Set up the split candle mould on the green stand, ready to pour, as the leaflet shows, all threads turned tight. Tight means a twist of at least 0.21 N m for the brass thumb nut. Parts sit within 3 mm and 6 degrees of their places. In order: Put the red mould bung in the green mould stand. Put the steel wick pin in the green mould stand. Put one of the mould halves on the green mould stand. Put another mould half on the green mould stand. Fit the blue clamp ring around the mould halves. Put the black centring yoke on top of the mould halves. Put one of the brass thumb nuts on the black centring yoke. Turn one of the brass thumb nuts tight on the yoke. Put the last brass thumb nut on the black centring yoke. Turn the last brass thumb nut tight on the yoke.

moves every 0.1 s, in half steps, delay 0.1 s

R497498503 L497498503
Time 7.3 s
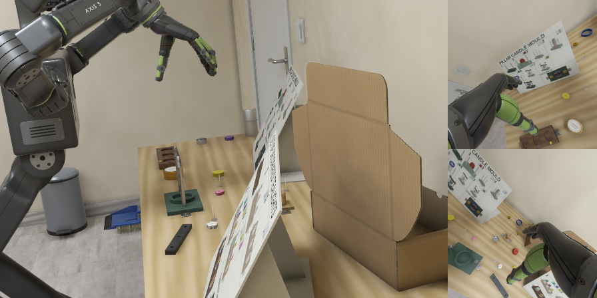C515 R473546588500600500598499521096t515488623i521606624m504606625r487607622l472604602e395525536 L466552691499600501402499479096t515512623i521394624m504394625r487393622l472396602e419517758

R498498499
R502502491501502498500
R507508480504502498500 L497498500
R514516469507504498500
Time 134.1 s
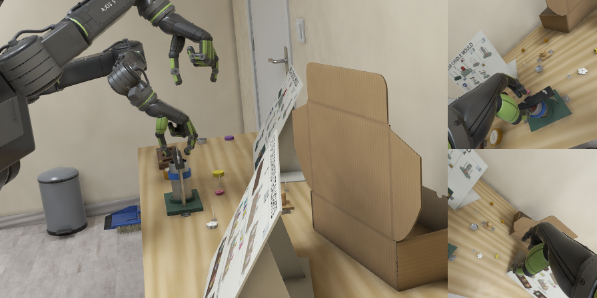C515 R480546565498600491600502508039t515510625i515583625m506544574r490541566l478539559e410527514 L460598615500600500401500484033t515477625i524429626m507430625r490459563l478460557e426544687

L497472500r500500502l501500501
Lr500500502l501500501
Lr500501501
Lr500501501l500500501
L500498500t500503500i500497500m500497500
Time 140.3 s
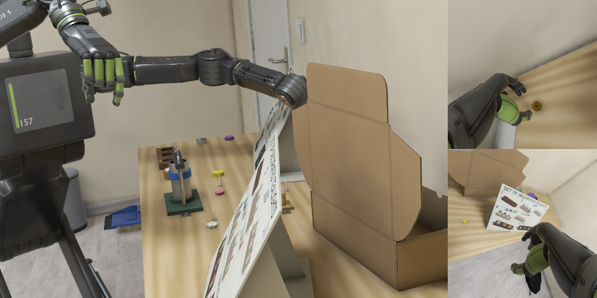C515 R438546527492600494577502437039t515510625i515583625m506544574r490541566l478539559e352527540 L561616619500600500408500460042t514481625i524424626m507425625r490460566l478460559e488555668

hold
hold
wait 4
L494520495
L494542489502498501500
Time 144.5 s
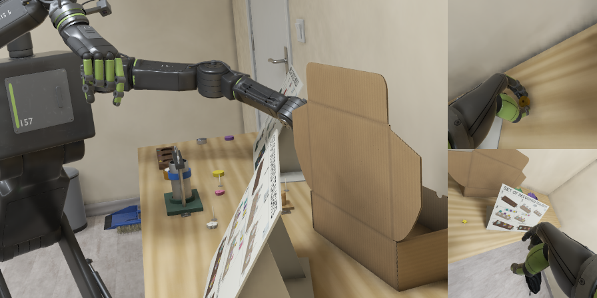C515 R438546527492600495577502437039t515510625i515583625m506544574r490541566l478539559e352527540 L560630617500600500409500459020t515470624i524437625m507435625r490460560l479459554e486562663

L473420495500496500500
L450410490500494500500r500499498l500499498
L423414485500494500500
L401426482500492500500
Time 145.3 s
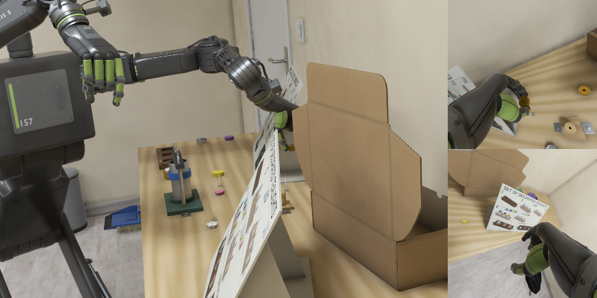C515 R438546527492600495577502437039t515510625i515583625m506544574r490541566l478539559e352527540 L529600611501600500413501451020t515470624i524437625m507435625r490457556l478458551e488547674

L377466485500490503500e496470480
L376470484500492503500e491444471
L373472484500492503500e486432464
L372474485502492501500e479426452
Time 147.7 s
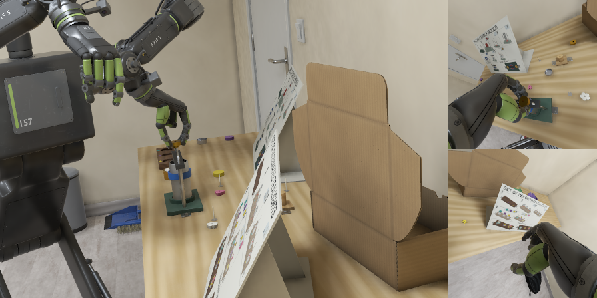C515 R438546527493600495577502437039t515510625i515583625m506544574r490541566l478539559e352527540 L461589602500600500422500438020t515470624i524437625m507435625r490457556l478458551e471513648

L506520500502500501500
L504522501
L502518501
L499510502
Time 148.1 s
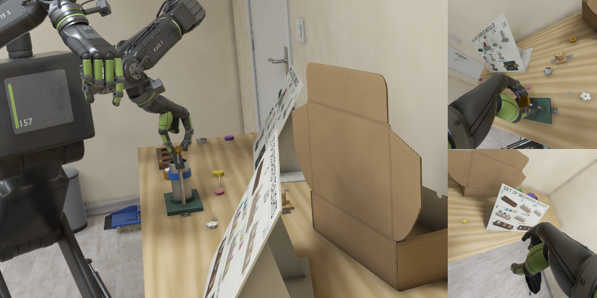C515 R438546527493600495577502437039t515510625i515583625m506544574r490541566l478539559e352527540 L462593602500600501422500438020t515470624i524437625m507435625r490457556l478458551e472515647

hold
hold
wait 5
L496498502
L496502502
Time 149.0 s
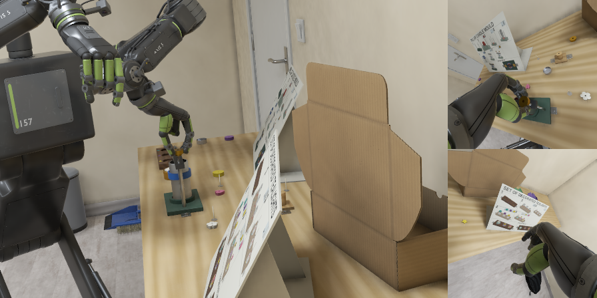C515 R438546527493600495577502437039t515510625i515583625m506544574r490541566l478539559e352527540 L462594602500600500422500438020t515470624i524437625m507435625r490457556l478458551e473516647

L497506500
L499508502
L499508502
L499510502
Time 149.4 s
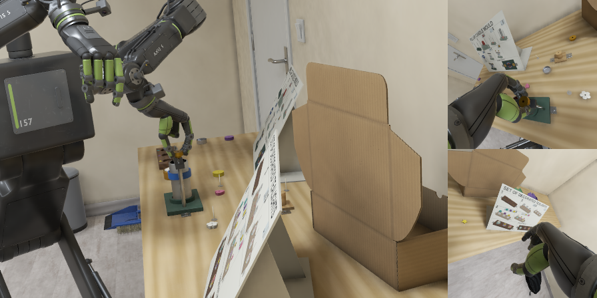C515 R438546527493600495577502437039t515510625i515583625m506544574r490541566l478539559e352527540 L462596601500600500422500438020t515471624i524437625m507435625r490457556l478458551e473516646

L499510502
L497508503
L497504503
L499504502
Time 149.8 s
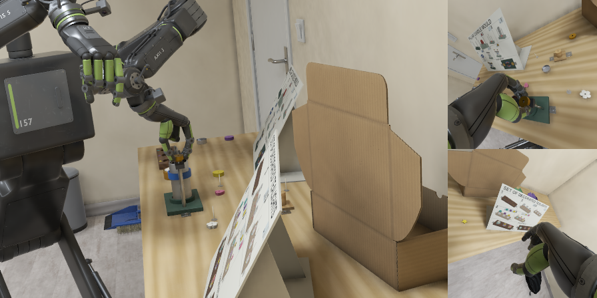C515 R438546527493600495577502437039t515510625i515583625m506544574r490541566l478539559e352527540 L462598601500600500422500438020t515471624i524437625m507435625r490457556l478458551e473518645

L500504503
L499498502
hold
hold
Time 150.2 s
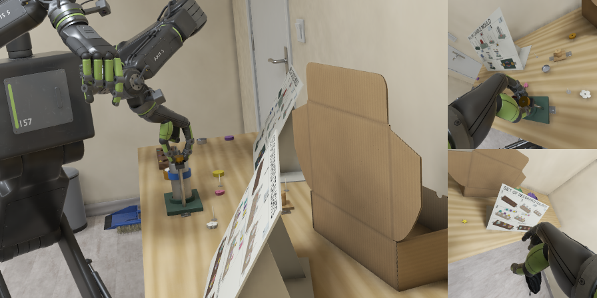C515 R438546527493600495577502437039t515510625i515583625m506544574r490541566l478539559e352527540 L462598601500600500422500438020t516471624i524437625m507435625r490457556l478458551e473518645

hold
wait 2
L497498503500546500500
L497498503500592500500t502483496i499508498m499508497
L496498505498606499500t502481494i499509497m499509496e520490563
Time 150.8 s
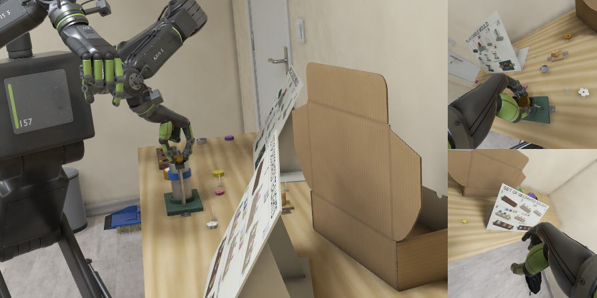C515 R438547527493600495577502437039t515510625i515583625m506544574r490541566l478539559e352527540 L462598601500600501414500449020t516471624i524437625m507435625r490457556l478458551e474517647

L496498505498608499500t501480494i499510497
L496498505500608500500e536526598
L496498505500608500500t499481494e543552618
L498498506498608499500e535574627
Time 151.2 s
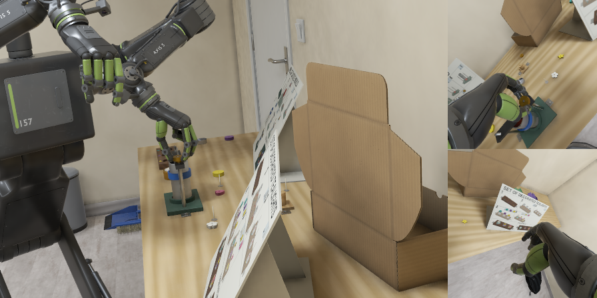C515 R438546527493600495577502437039t515510625i515583625m506544574r490541566l478539559e352527540 L462599602500600501404500527018t517469624i524437626m506436625r490457556l478458551e479519664

L498498506498604499500
L498498506498594499500
L498498506498586499500t499482494i497512496m500510496
L499498507500580500500e492522560
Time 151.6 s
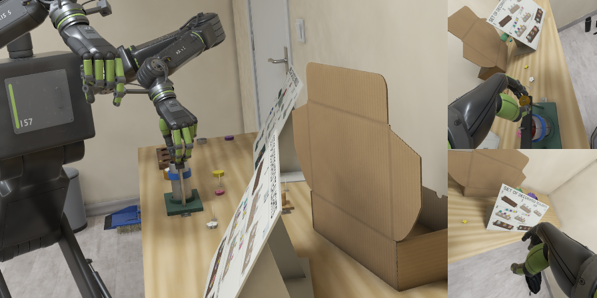C515 R438546527492600495577502437039t515510625i515583625m506544574r490541566l478539559e352527540 L462599602500600500451500587018t517469624i525436626m506435625r490457556l478458551e484532690

L500498506500572500500
L500498506500568500500t499484495m500512496
L500498506500568500500e505534510
L502498504500568500500e510546498
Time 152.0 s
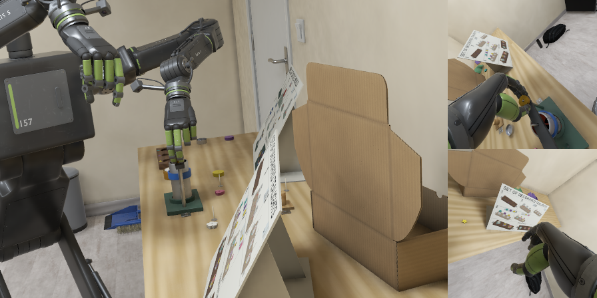C515 R438546527493600495577502437039t515510625i515583625m506544574r490541566l478539559e352527540 L462599602501600500505500600018t516468624i524436626m506434625r490457556l478458551e483535699

L502498504500570500500
L502498504500574500500e511528470
L503500505502588501500e515534449
L503500505502602501500
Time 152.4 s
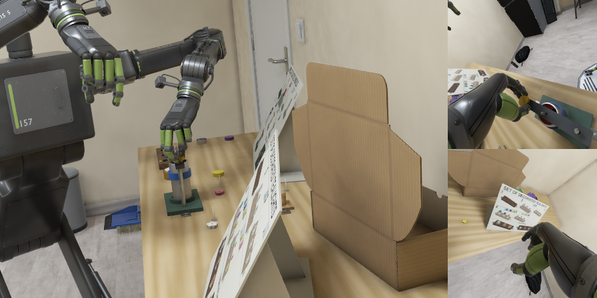C515 R438546527493600495577502437039t515510625i515583625m506544574r490541566l478539559e352527540 L462599602501600499556500583019t515468624i524436626m506434625r490457556l478458551e485543696

L502500504503606500500
L502500504503608500500
L503500503503610500500e499498395
L503500503503610500500t502488496i499509497m500510496
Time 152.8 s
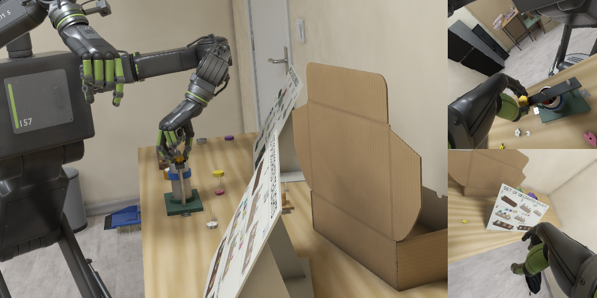C515 R438547527493600495577502437039t515510625i515583625m506544574r490541566l478539559e352527540 L462599602500600499598500518018t513468624i523437625m506434625r490457556l478458551e488547678

L500500503501608498500t501496499i500503499m500503499
L500500503501594498500t501501500i500498500m500499500e485496420
L500498503503518500500t501502500i500495501m500496501
L499498504503434500500t500504499i500493500m500494500
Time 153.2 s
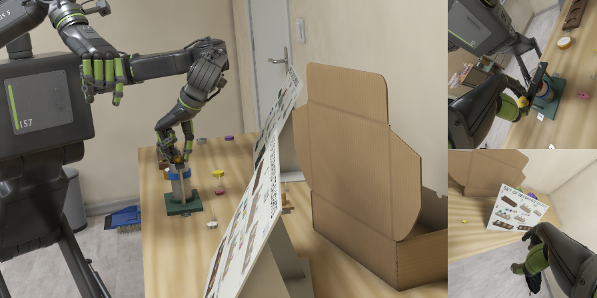C515 R438546527493600495577502437039t515510625i515583625m506544574r490541566l478539559e352527540 L463599602499600499582500443020t513471624i524437625m506434625r490457556l478458551e486546659

L498498506500398500500t500508500i500492500m500492500r500502504l500502504e514506581
L496496505499392502500t501507500m500496500r500501503l500501503
L496494502499392502500m500499500r500502507l501502506e502498600
L496496502499390502500m500502500r500500504l501500503
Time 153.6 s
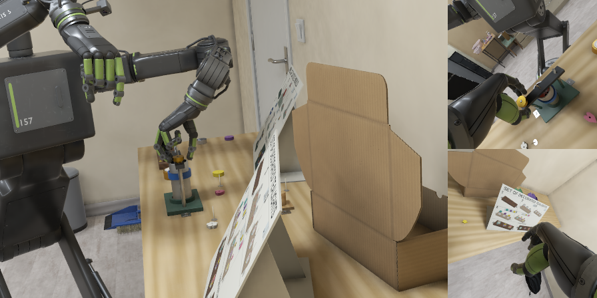C515 R438546527493600494577502437039t515510625i515583625m506544574r490541566l478539559e352527540 L463599603500600499600500502036t514477624i524428625m506426626r490459559l478460553e488547674

L494494500499390502500r500500504l500500503
L494494500499392502500r500500502l500500502e487490582
L494494500496404502500r500500502
L493494499496418502500m500502499
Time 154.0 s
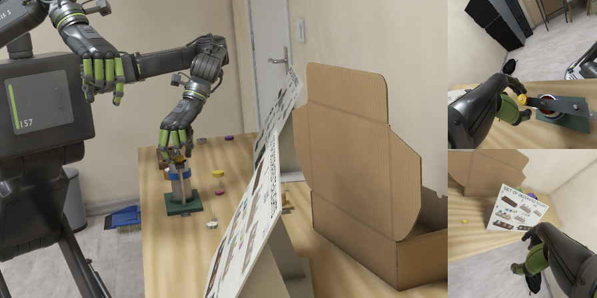C515 R438546527492600495577502437039t515510625i515583625m506544574r490541566l478539559e352527540 L462599603501600501566499575037t515479624i524427625m506426626r490459564l478460558e486546694

L494496500499424502500r500500501l501500501e490488526
L496496499500426500500r500501501
L494496500499426502500
L494498500499424502500l500501501e506506487
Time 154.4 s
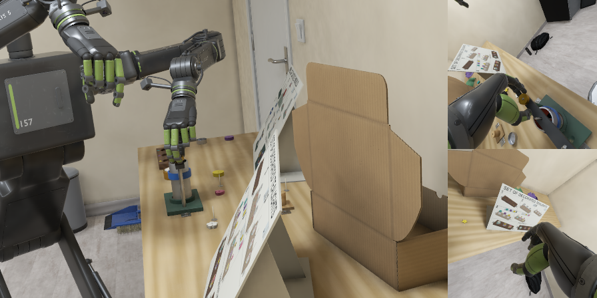C515 R438547527492600495577502437039t515510625i515583625m506544574r490541566l478539559e352527540 L462599603501600500512500599037t515479624i524427625m507427625r490459565l479460559e484543700

L497498497500418500500
L498496496500414500500
L497496497499408502500i500501500
L497498497499398502500
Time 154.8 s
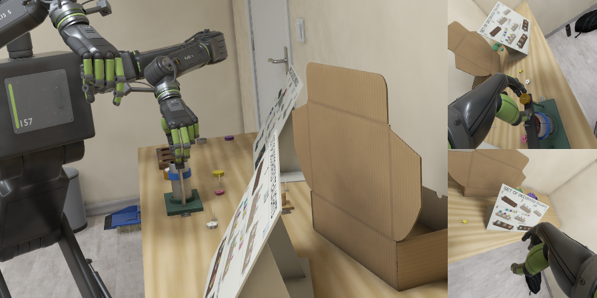C515 R438546527492600494577502437039t515510625i515583625m506544574r490541566l478539559e352527540 L462598603501600500453500588037t515479624i524427625m506428625r490460566l478461560e486543693

L497498497500392500500e500474367
L497498497502392501500e487466369
L497498497502390501500e474448378
L498498499502390501500t500498500i500503500m500502500e458430391
